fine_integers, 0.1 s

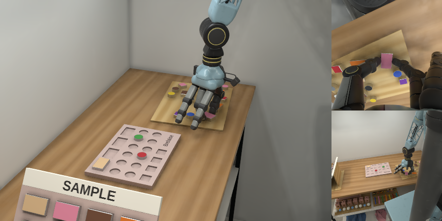R 537 -152 31, 0 -1 -100, 57 82 -1, 28, tips 0 -27 176, 30 118 162, 0 24 178, -30 119 161. Camera 583 1146 694, 7 -89 -46, -100 -9 3
53725,-15201,3119,-9453,-29940,104,2824,0,-2745,17568,3034,11848,16239,0,2408,17773,-3034,11949,16131

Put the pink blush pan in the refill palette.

53754,-15136,2948,-9446,-29947,48,1359,0,-2334,17440,3034,11469,16523,0,1934,17634,-3034,11192,16683
